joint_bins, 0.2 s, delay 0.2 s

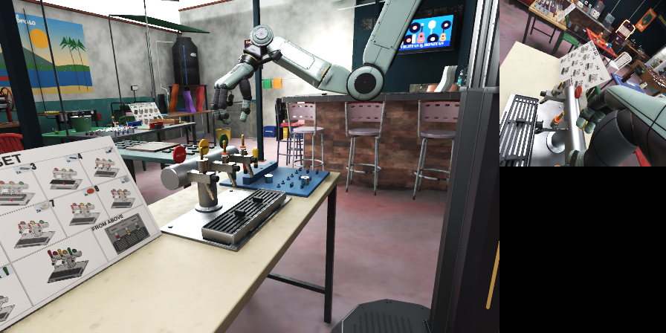R joints 1 14 107 27 -95 -41, 591 99 1069, -1 0 -100, 66 76 -1, 40, tips 19 27 148, 31 86 150, 8 86 150, -14 49 80. Torso joints 824. Base. Camera 261 948 1149, 31 -92 -25, -95 -31 -4

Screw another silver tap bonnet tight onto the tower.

148 124 122 135 130 109 89 128 128 128 128 128 128 128 128 128 128 128 128 128 128 128 128
